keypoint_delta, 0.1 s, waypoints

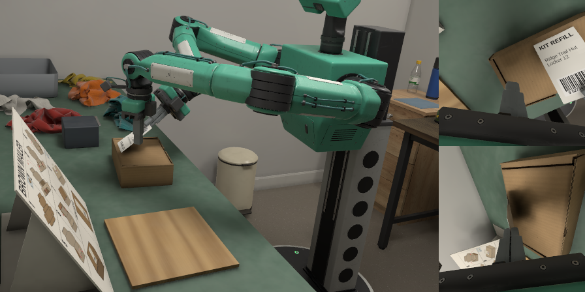R -174 433 1293, -64 63 -43, 61 76 21, 0. L -187 443 1177, 0 100 1, 28 -1 96, 0. Base. Camera 1395, 3 35 94, 100 -8 0

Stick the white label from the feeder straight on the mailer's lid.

R515530508505504500500497498 L468520564499499499499499499 B500500500
